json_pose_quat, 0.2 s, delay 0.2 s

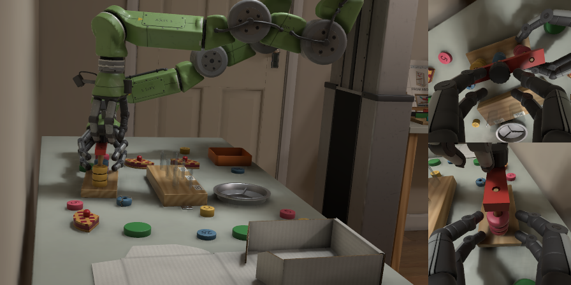R 595 -32 49, 15 84 -52, 98 -18 0, 48, tips 18 -32 146, 18 32 147, -18 33 146, -18 -32 146. L 588 44 131, 0 0 -100, -49 -87 0, 40, tips 19 28 146, 18 -28 146, -18 -27 146, -18 27 147. Base. Camera 778 1387 418, -31 -93 -21, -95 30 7
{"right": {"position": [0.595, -0.032, 0.049], "rotation": [0.313, -0.670, -0.560, -0.374], "gripper": 0.048, "thumb": [0.018, -0.032, 0.146], "index": [0.018, 0.032, 0.147], "middle": [-0.018, 0.033, 0.146], "ring": [-0.018, -0.032, 0.146]}, "left": {"position": [0.588, 0.044, 0.131], "rotation": [0.002, -0.967, 0.255, -0.001], "gripper": 0.040, "thumb": [0.019, 0.028, 0.146], "index": [0.018, -0.028, 0.146], "middle": [-0.018, -0.027, 0.146], "ring": [-0.018, 0.027, 0.147]}, "base": [0.000, 0.000, 0.000]}

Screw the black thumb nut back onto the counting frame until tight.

{"right": {"position": [0.592, -0.031, 0.040], "rotation": [0.312, -0.671, -0.562, -0.370], "middle": [-0.018, 0.029, 0.146], "ring": [-0.018, -0.024, 0.145]}, "left": {"position": [0.587, 0.036, 0.131], "rotation": [0.002, -0.999, 0.040, 0.000], "gripper": 0.026, "thumb": [0.019, 0.019, 0.146], "index": [0.018, -0.020, 0.146], "middle": [-0.018, -0.021, 0.146], "ring": [-0.018, 0.019, 0.147]}}
